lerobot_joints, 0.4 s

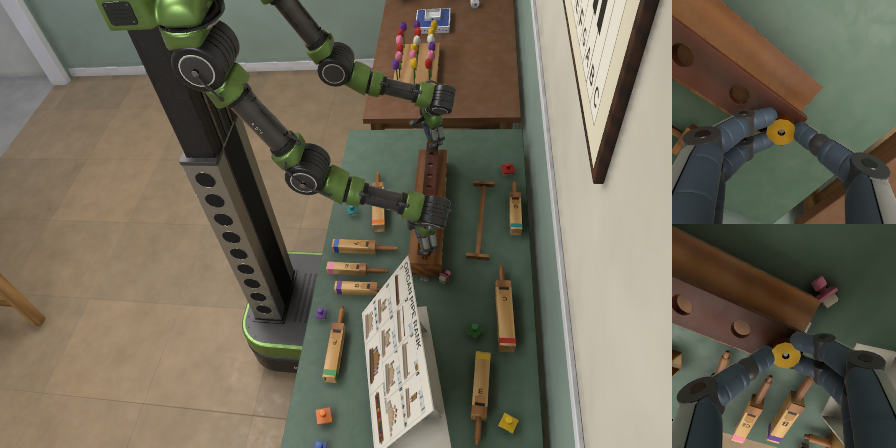R joints 3 21 53 33 -97 54, 530 -181 123, 0 0 -100, 50 -86 0, 13, tips 0 -16 143, 12 14 145, -12 14 146. L joints -1 21 53 -33 -97 -54, 529 276 123, 0 0 -100, -54 84 0, 13, tips 0 16 144, 12 -15 146, -12 -15 145. Torso joints 838. Base. Camera 634 -1222 1481, -21 62 -76, 98 16 -14
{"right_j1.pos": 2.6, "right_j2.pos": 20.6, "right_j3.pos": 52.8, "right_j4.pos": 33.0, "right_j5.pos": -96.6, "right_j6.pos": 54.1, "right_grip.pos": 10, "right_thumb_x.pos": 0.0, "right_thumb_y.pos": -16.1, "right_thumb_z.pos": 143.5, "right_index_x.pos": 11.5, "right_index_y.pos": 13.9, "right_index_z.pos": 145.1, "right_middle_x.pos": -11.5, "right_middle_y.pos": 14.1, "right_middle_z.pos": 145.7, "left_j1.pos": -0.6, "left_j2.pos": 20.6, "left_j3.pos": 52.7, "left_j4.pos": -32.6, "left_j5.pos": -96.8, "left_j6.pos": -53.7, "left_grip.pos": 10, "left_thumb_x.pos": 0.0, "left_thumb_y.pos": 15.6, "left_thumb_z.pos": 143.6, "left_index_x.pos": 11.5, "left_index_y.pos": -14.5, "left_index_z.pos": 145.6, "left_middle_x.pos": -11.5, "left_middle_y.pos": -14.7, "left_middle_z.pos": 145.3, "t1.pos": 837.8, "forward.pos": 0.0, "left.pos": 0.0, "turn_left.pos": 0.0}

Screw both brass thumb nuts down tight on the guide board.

{"right_j1.pos": 4.0, "right_j2.pos": 12.7, "right_j3.pos": 64.3, "right_j4.pos": 40.9, "right_j5.pos": -79.7, "right_j6.pos": 81.9, "right_grip.pos": 0, "right_thumb_x.pos": 0.0, "right_thumb_y.pos": 11.0, "right_thumb_z.pos": 129.2, "right_index_x.pos": 11.5, "right_index_y.pos": -6.5, "right_index_z.pos": 135.9, "right_middle_x.pos": -11.5, "right_middle_y.pos": -8.3, "right_middle_z.pos": 135.1, "left_j1.pos": -2.2, "left_j2.pos": 12.6, "left_j3.pos": 64.5, "left_j4.pos": -41.0, "left_j5.pos": -79.7, "left_j6.pos": -81.3, "left_grip.pos": 0, "left_thumb_x.pos": 0.0, "left_thumb_y.pos": -11.0, "left_thumb_z.pos": 129.8, "left_index_x.pos": 11.5, "left_index_y.pos": 7.8, "left_index_z.pos": 135.8, "left_middle_x.pos": -11.5, "left_middle_y.pos": 5.9, "left_middle_z.pos": 136.4, "t1.pos": 837.9, "forward.pos": -0.2, "left.pos": -0.1, "turn_left.pos": 0.0}
